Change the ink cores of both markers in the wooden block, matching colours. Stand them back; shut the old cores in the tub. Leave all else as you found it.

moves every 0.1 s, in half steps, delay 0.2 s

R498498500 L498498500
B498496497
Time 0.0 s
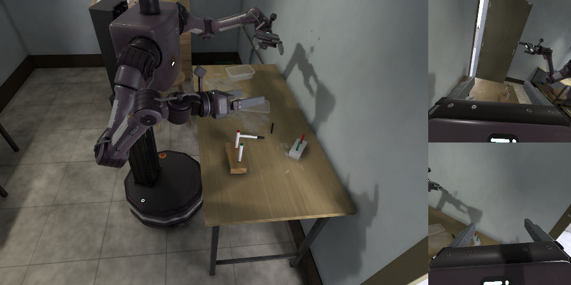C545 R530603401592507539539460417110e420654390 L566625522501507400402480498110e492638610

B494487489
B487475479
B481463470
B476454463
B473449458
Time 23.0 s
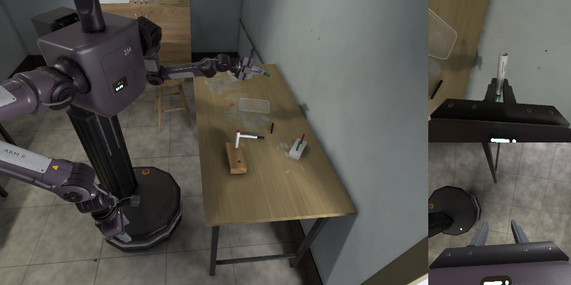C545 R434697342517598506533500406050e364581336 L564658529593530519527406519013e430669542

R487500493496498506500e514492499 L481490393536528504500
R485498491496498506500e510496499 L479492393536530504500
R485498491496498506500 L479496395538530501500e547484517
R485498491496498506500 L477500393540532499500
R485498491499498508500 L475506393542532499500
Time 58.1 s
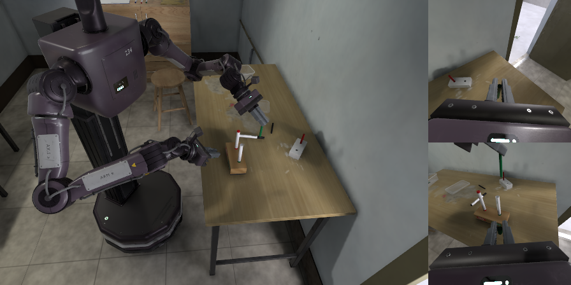C545 R508679414572555544552500415012e392655349 L549658432561557445433501425008e479658532

L445526484500514502500
L471530490
L488522497
L496508500498502500500
L498500500
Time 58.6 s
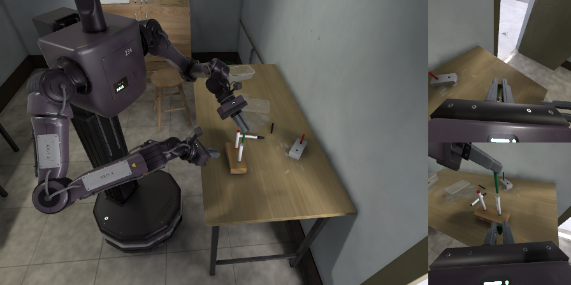C545 R508680414571555544552500415012e392655349 L536664428556557440426500432008e474660535

hold
hold
hold
L496504500
L494510502
L494516502
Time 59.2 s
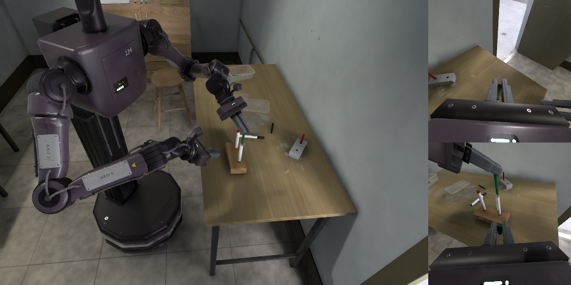C545 R508680414572555544552500415012e392655349 L536664428555557439426500433008e473660536

L496520500500500498500
L498528500
L498538502
L498544502
L498546500
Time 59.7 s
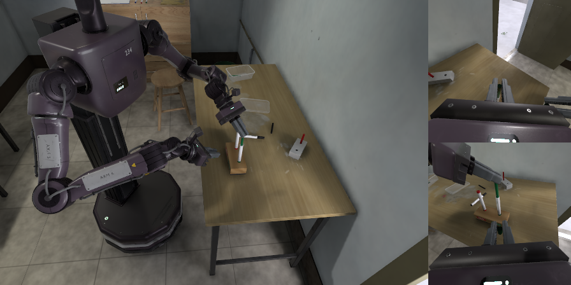C545 R508680414572555544552500415012e392655349 L536671428555557439426500433008e470660540

L498542500
L498534500500500500522e488506499
L498518500
hold
L498500500
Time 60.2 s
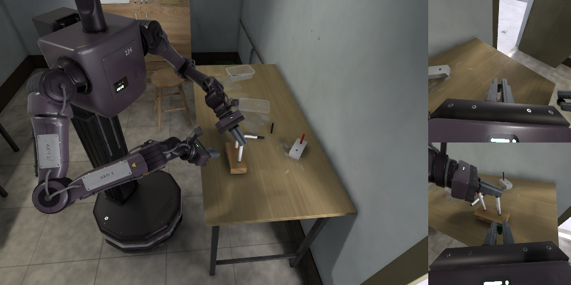C545 R508680414572555544552500415012e392655349 L536682428555557439426500433015e466661542

hold
hold
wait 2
R509496507502498496500 L485486513
R521494515505498492500 L472474528
R529490520507496489500 L462472539500500498500
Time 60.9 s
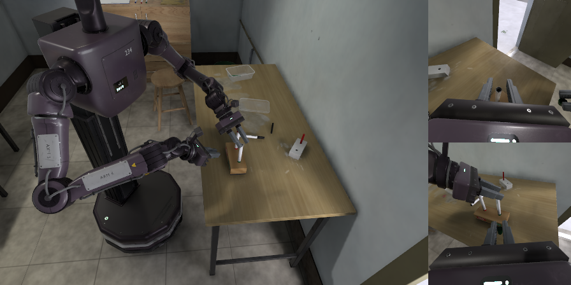C545 R508680414572554544552500415012e392655350 L535681428555557439426500433030e466660543

R534488524507496487500 L454480539498500496507
R536488526507496487500 L444506530492498495500e451478553
R538490526509496485500 L440532526487498491511e433482551
R544486527511496483500 L448550536485498487500
R548484529511494483500 L467558550485496483508
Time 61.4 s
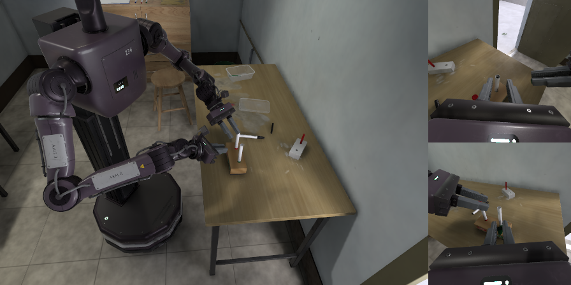C545 R518677420575543550556500417012e398659355 L523679437557552437426499433030e455654557

R550484533511494483500 L492556567485496483500
R550486533513494483500 L511550571487498485500
R544492529511496485500 L524542563489498489500
R536502524509496487500 L533536546489498491500
R521512515505498492500 L531526520
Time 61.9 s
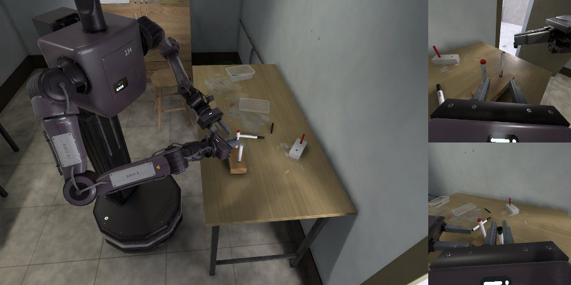C545 R532674429577525558560500420012e408662363 L519693453565535432428500431042e445645567

R508518505504498496500 L524516496
R500512500 L511508491
L502502496500500498500
R498500500
R498500500
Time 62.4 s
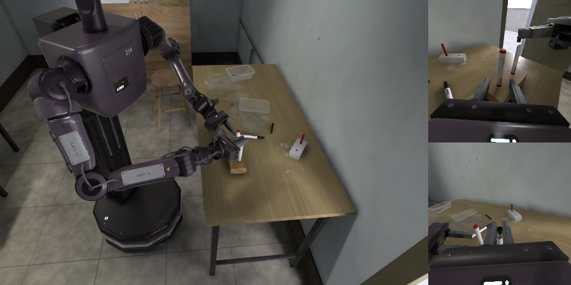C545 R536677432577519560562500421012e410663366 L526699456566531431428500431042e446647565

hold
hold
R492502499500500498500
R488508499e488508507
R488514499500500498500
R494516500
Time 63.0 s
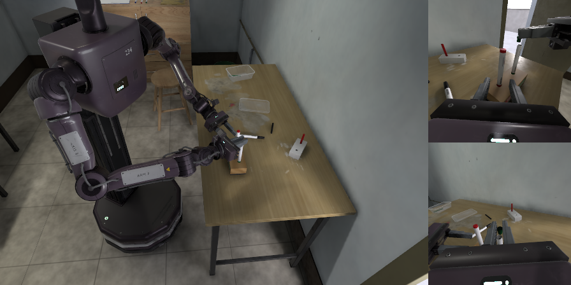C545 R535678432577519560562499421012e409664366 L526699457566530431428500431042e446647565

R496518498
R496518498
R496520498
R496528498498500502500
R496532498
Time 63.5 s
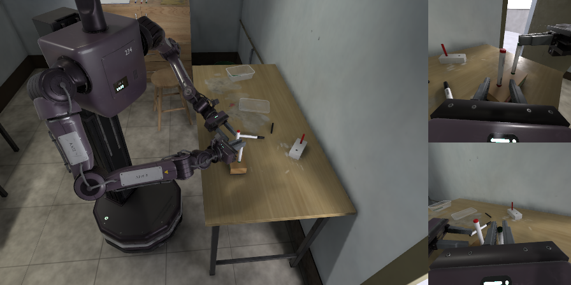C545 R535681432578517560562499421012e408665367 L526699457566530431428500431042e446647565

R494534498
R494530498
R494526498
R496516498
R496506500
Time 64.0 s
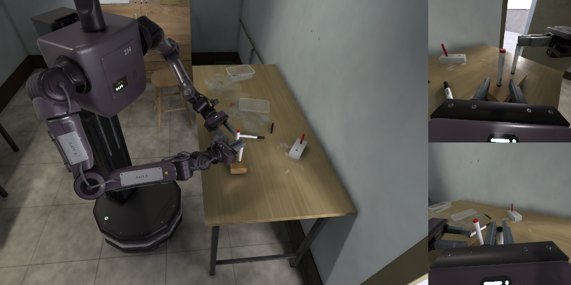C545 R535681432578515561561498421012e408665368 L526699457566530431428500431042e446648564

R496502500
hold
hold
R494502498498500502510 L500500496
R496502498500500502512 L505502492
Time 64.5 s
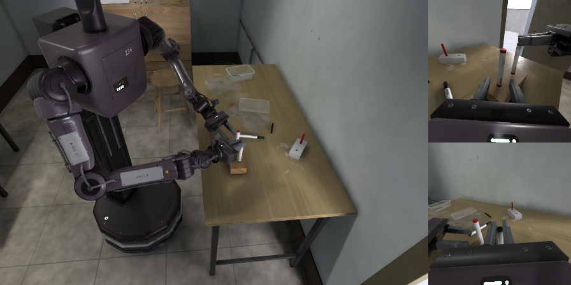C545 R535681432578518560562498421012e409665367 L526699457566530431428500431042e446647565

R496502498500500500500 L507502489
R496502498500500500520 L505502490500500500497
R492502497 L505504490
R487496493 L509504487500500500489
R473492480 L515508483
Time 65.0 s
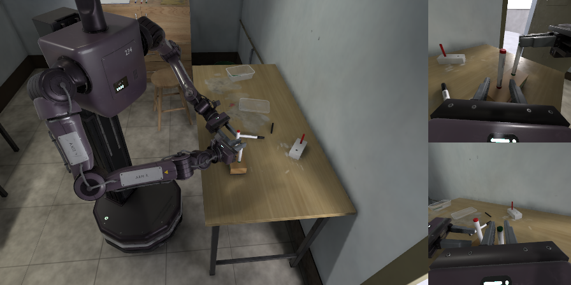C545 R534682432578518560562499421032e408665367 L528700454566530431428500431042e447650562

R460488469 L518510477500500500495
R458488469 L517510477
R466490476500500500500 L513506483
R481494487 L507502491
hold
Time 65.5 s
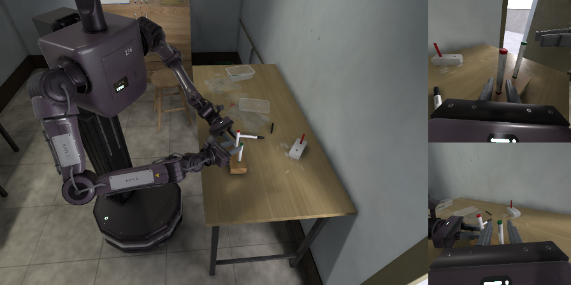C545 R526680426578518560561499421032e399663361 L533702449566530431428500431026e449656557

R498500500 L498500500
L496500500500500500474
hold
R496498498 L498498500
hold
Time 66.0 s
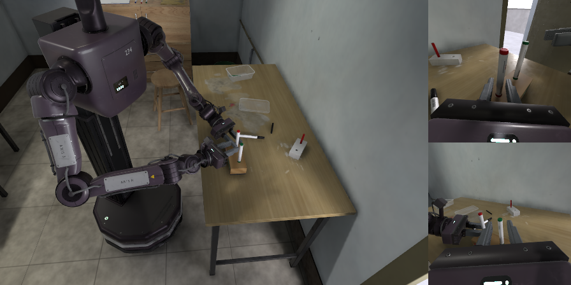C545 R525680425578518560561499421032e398663360 L534703448566530431428500431026e449656556

hold
hold
hold
hold
R501488518498494500500 L498474498
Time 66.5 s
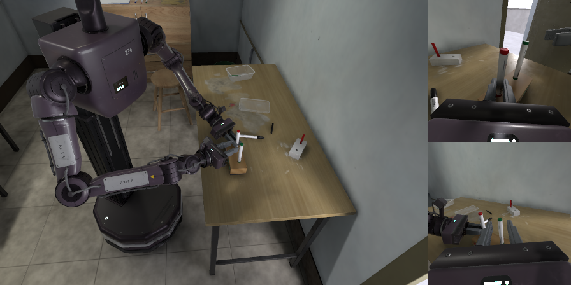C545 R525680424578518560561499421032e398663360 L534703449566530431428500431013e449656556

R507474538498488502500 L498450500
R509464549498484504500 L500440502500498500500
R508462558496482506500 L500442502500496500500e503486512
R510458563496482506500 L502456506500494500500e496494506
R510454565496480504503 L505476510500490500500e494500500
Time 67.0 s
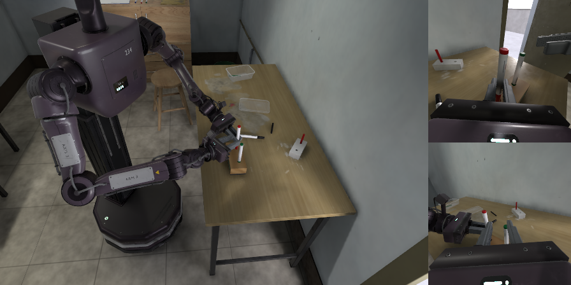C545 R527674433571521567569499427032e407661361 L534693449567530432429500430013e450652560

R508462556496482504500e557486518 L505488510500490498500e494506496
R505472538496488502500 L505496508500492498500
R501484520
R498492506500498500500
hold
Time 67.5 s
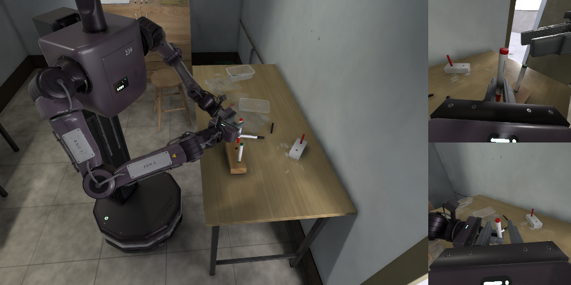C545 R530665447560526576578499438035e420658365 L536688451572530437434500425013e449652560

hold
L498498500
hold
R498498500500500500495
R505502508
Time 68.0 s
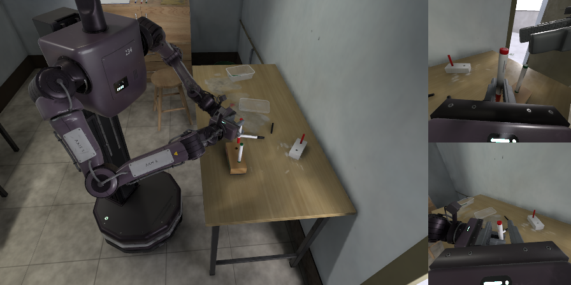C545 R530665448560526576579500438035e420658365 L536688451572530437434500425013e449652560

R511506519500500498491
R516508525502500498500
R518510525502500500496
R516508523
R511504517
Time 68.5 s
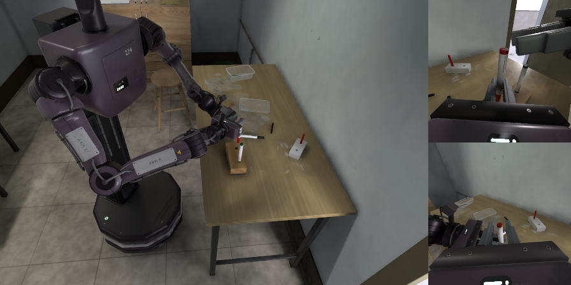C545 R533666452560525576579500438023e424658369 L536688451572530437434500425013e449652560

R503502510
hold
hold
R498498500500500498477
hold
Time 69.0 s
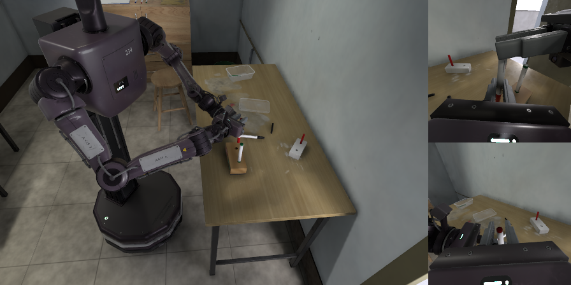C545 R535668455560525576579500438023e425658370 L536688451572530437434500425013e449652560

hold
hold
hold
hold
hold
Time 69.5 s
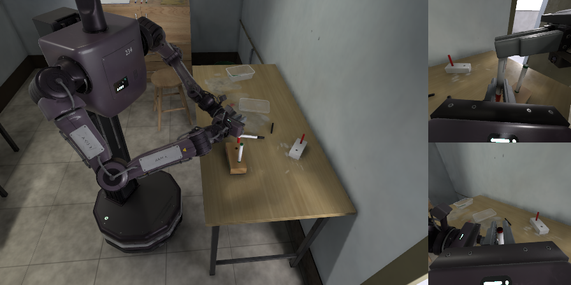C545 R535668455560525576579499438012e426658371 L536688451572530437434500425013e449652560

hold
R498490498
R498482498
R498480500
R498484500
R498484500
R498482498
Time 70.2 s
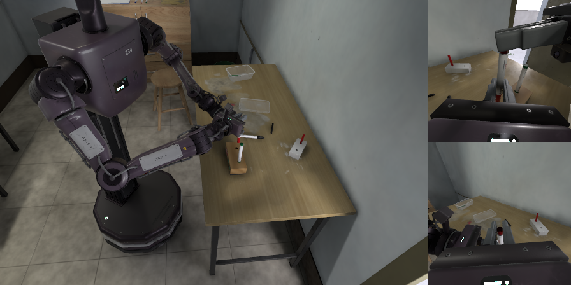C545 R535665455560525576579499438012e426657370 L536688451572530437434500425013e449652560

R496478498
R496478498
R496484498
hold
R498498500
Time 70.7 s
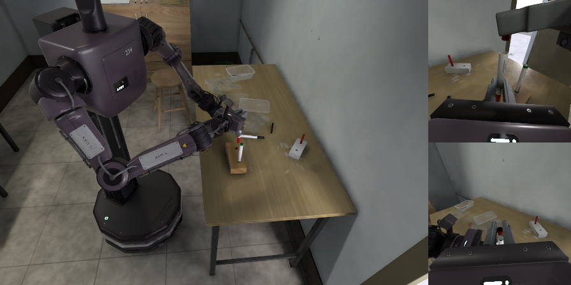C545 R535660455560525576579499438012e427656369 L536688451572530437434500425013e449652560

hold
L498498504498498502500
R494500494500502502500 L504498526494490506500
R487504491498504502500 L512500553489482509500
R483506489496504502500 L517502581483472513500
R479508487496504502500 L523502601479464517500
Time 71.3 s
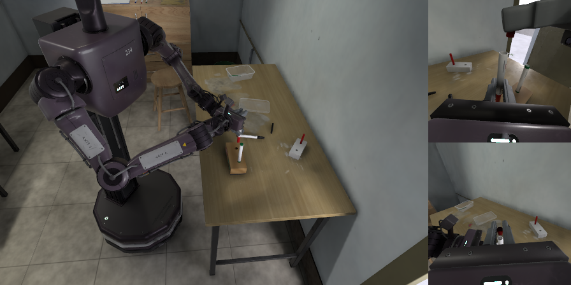C545 R535660455560525576578500438012e426656369 L537688455574530440438496422013e447650562

R479510485494504504500 L523502609475462518500
R481512483494506504500 L523504611475462518500e459480517
R481512483496506504500 L525504611475460516500
R479510485496506504500 L524504613473460514500
R479510485496504504500e484508495 L522506613471460512500
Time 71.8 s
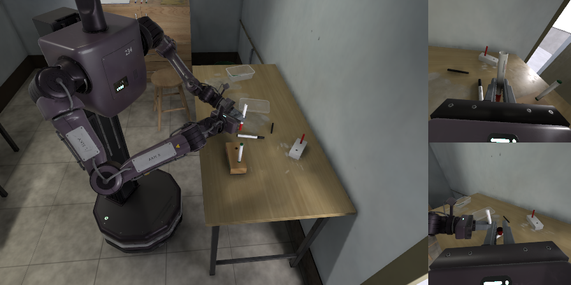C545 R530663451563531571575500434012e421657365 L543690483585533459469469410013e437644568

R479512485494504504500 L521506611473460512500
R481512483494506504500 L521506611473462510500
R481510483496506502500 L519504611470462508500
R479512485496506504500 L517506611470460506500
R479512485496506504500 L517506611470460504500
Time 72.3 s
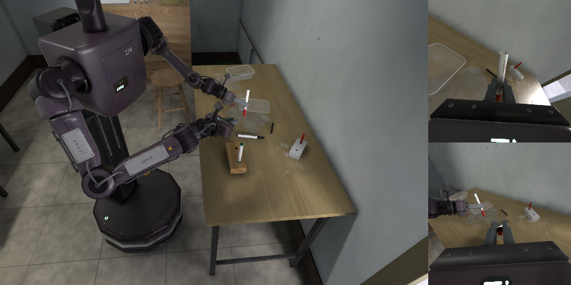C545 R525667447565537567572500430012e416659363 L550692514592535483506444418013e426642568

R479512485496504504500 L517506611470460504500
R481512485496504504500 L517506609472460502500
R481512485496506504500 L517506609472462500500
R479514483496506504500 L515506611470462498500
R479514485496504504500 L513508611470460498500
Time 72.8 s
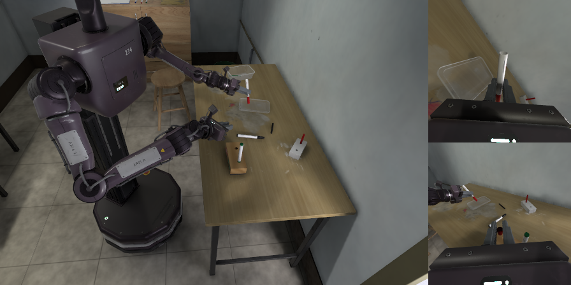C545 R520670443567542562568500427012e411659360 L555694545593537508535424445013e421647564

R479514485496504504500 L513508609472460496500
R479514485496506504500 L513508609472460494500
R479514483496506504500 L513508609472460494500
R479514483496506504500 L511508609473460492500
R481514485496504504500 L511508609473460490500
